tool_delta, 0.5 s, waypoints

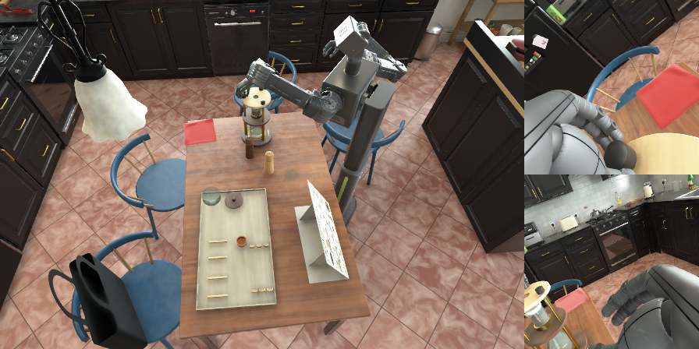R 378 1068 1621, -53 50 -68, -79 0 62, 27, tips 13 20 105, 18 59 106, 3 59 106, -11 60 102, -23 61 92. L -109 1167 1380, 0 100 0, 98 0 22, 24, tips 13 -19 105, 20 -57 105, 5 -55 105, -8 -34 55, -18 -33 50. Base. Camera 1516, 0 81 58, 100 0 0

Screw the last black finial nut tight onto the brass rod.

R501500501500500500500t500500500r500499500l500500500 L499500501500500592478t503468487i498514496m499514494r500500497l501500496 B500500500
